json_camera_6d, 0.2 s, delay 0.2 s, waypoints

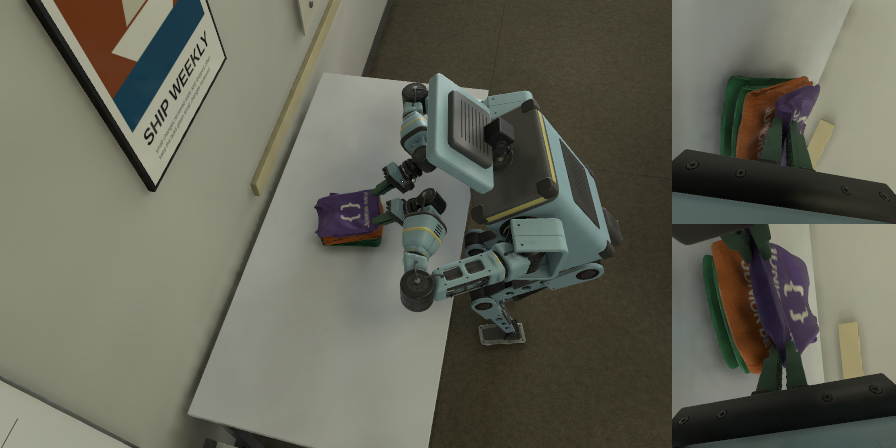R 135 -105 1893, -76 52 39, -63 -44 -64, 7. L 137 -7 1828, -77 28 57, -63 -45 -63, 7. Base. Camera 1638, -10 -55 -83
{"right": {"position": [0.135, -0.105, 1.893], "rotation": [0.155, 0.731, -0.665, -0.631, -0.445, -0.636], "gripper": 0.007}, "left": {"position": [0.137, -0.007, 1.828], "rotation": [-0.077, 0.849, -0.522, -0.634, -0.446, -0.632], "gripper": 0.007}, "base": [0.000, 0.000, 0.000]}

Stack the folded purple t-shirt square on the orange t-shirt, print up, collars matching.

{"right": {"position": [0.141, -0.103, 1.897], "rotation": [0.157, 0.734, -0.661, -0.622, -0.446, -0.644], "gripper": 0.007}, "left": {"position": [0.139, -0.005, 1.832], "rotation": [-0.077, 0.851, -0.520, -0.625, -0.447, -0.640], "gripper": 0.007}, "base": [0.000, 0.000, 0.001]}
